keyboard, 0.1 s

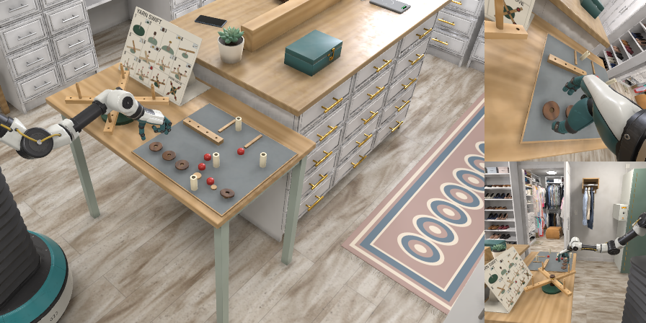R -305 1203 1423, 0 100 0, 87 0 48, 72, tips 15 3 124, 24 90 125, 6 90 125, -10 40 66, -22 39 59. Base. Camera 2088, 1 69 73, 100 -2 0

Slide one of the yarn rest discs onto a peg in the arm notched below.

> f12 x11
